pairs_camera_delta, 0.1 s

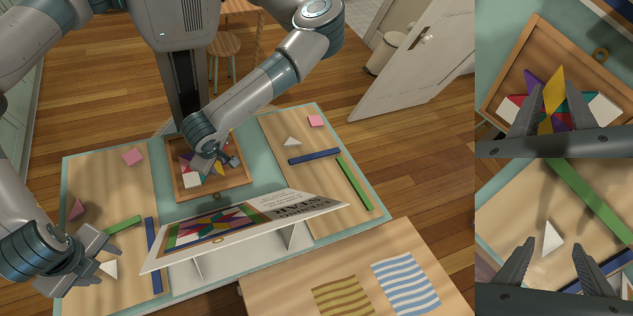R -334 273 570, -6 50 86, 46 -75 47, 62. L -66 26 731, 5 32 95, -46 85 -26, 36. Base. Camera 701, 5 -50 -86

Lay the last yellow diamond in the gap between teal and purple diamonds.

R: position x=-1 y=+4 z=+7 rotation rx=+0.0 ry=+0.5 rz=-0.3 grip=-12 | L: position x=-1 y=+4 z=+6 rotation rx=+0.0 ry=+0.2 rz=-0.1 grip=-10 | base forward=+0 left=+0 turn_left=+0.0
